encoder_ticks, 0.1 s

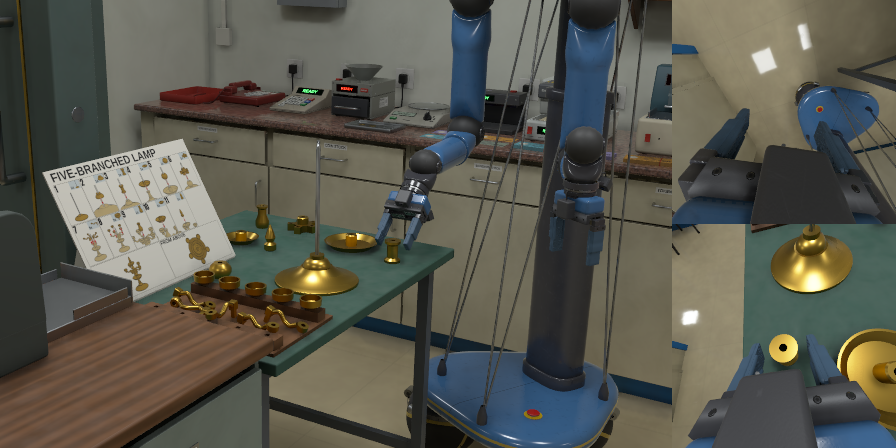R joints -35 -9 100 -4 -43 5, 468 39 50, 64 38 -67, 51 -86 0, 62. L joints 46 -9 124 0 -115 -46, 277 419 106, 0 0 -100, 0 -100 0, 94. Torso joints 649. Base. Camera 1578 1683 673, -48 -83 -28, -87 50 2
1654,1945,3191,2005,1553,2110,62,2571,1945,3460,2048,739,1525,94,649,0,0,2048

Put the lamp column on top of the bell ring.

1655,1952,3178,2006,1560,2109,62,2571,1945,3460,2048,739,1525,94,649,0,0,2048
